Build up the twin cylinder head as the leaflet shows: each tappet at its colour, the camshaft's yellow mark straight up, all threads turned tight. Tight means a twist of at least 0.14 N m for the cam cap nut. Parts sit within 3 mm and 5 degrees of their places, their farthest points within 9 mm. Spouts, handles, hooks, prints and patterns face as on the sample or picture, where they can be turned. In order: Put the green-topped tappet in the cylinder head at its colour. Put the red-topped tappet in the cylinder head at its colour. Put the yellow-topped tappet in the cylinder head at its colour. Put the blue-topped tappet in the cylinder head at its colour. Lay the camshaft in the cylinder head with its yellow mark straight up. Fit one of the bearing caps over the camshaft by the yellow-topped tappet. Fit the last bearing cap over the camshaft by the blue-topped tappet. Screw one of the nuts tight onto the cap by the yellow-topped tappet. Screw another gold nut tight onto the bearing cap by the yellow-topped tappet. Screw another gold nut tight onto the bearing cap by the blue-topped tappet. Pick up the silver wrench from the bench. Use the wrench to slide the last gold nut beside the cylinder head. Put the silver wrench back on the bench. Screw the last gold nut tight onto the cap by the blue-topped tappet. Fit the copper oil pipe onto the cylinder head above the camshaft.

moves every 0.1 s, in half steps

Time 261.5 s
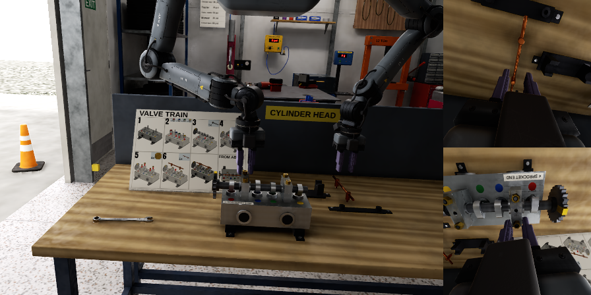C517 R521589482500600499402500479022e448516532 L614602531500600500400500500032e665473541

R502500500502396500500e507506480
R502500500500394500500
R498500498500394500500
R498500502500396502500
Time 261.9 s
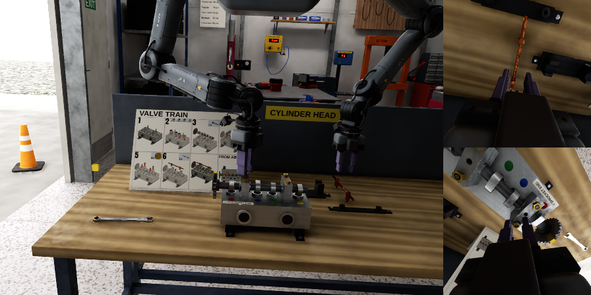C517 R521589482500600500440500420022e449517527 L614602531500600500400500500032e665473541

R502500502500396502500
R500500498500394500500
R500500500502394500500
R500500500500396502500
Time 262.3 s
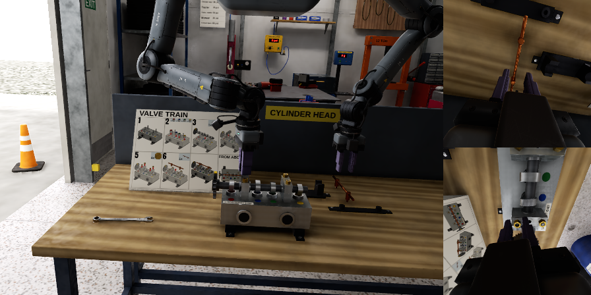C517 R521589482500600500527500404022e450518518 L614602531500600500400500500032e665473541

R502500500500396500500
R498502500500396500500
R498502500500396500500
R500500500502394502500
